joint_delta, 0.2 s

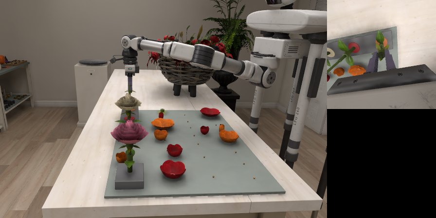R joints -11 106 95 61 -107 -93 -40, 846 -218 1057, 0 -1 -100, -16 -99 0, 20. Torso joints 668. Base. Camera 1053 999 1381, -29 -90 -33, -96 29 4

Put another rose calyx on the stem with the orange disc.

R495487502512510512494499 B500500500
